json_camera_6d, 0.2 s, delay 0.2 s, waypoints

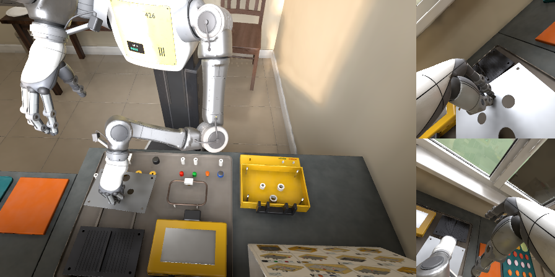R -319 -66 567, 0 64 77, -30 74 -61, 104, tips 9 -10 133, 25 112 135, 7 113 135, -11 113 131. L -298 186 817, 0 64 77, 19 -75 63, 0, tips 17 -43 133, 26 -56 135, 6 -55 134, -11 -47 60. Base. Camera 836, 0 -64 -77
{"right": {"position": [-0.319, -0.066, 0.567], "rotation": [0.953, 0.233, -0.196, -0.304, 0.736, -0.605], "gripper": 0.104, "thumb": [0.009, -0.010, 0.133], "index": [0.025, 0.112, 0.135], "middle": [0.007, 0.113, 0.135], "ring": [-0.011, 0.113, 0.131]}, "left": {"position": [-0.298, 0.186, 0.817], "rotation": [-0.982, -0.145, 0.122, 0.189, -0.752, 0.631], "gripper": 0.000, "thumb": [0.017, -0.043, 0.133], "index": [0.026, -0.056, 0.135], "middle": [0.006, -0.055, 0.134], "ring": [-0.011, -0.047, 0.060]}, "base": [0.000, 0.000, 0.000]}

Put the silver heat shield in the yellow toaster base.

{"right": {"position": [-0.318, -0.066, 0.567], "rotation": [0.953, 0.233, -0.196, -0.304, 0.735, -0.606], "gripper": 0.104, "thumb": [0.009, -0.010, 0.133], "index": [0.025, 0.112, 0.135], "middle": [0.007, 0.113, 0.135], "ring": [-0.011, 0.113, 0.131]}, "left": {"position": [-0.275, 0.167, 0.799], "rotation": [-0.943, -0.255, 0.213, 0.333, -0.724, 0.605], "gripper": 0.000, "thumb": [0.024, -0.091, 0.101], "index": [0.018, -0.029, 0.120], "middle": [0.004, -0.034, 0.119], "ring": [-0.011, -0.046, 0.061]}, "base": [0.000, 0.000, 0.000]}
